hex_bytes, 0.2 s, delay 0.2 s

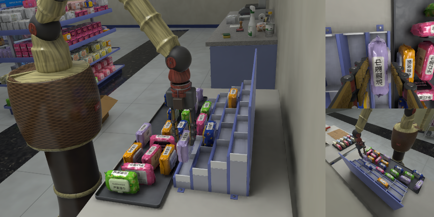R 27 510 901, 0 100 0, -95 0 30, 44. Base. Camera 678, -4 40 92, 100 10 0

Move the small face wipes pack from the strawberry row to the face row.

8057F5942800800800B09800800800
